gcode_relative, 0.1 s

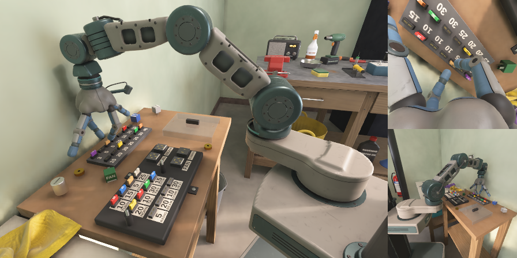R 618 308 55, 0 0 -100, -48 88 0, 160, tips 0 -126 136, 18 0 158, 0 126 136, -18 0 157. Base. Camera 20 482 387, 63 -60 -50, -69 -72 -2

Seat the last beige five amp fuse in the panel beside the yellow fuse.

G91 G1 X-0.2 Y0.4 Z-4.0
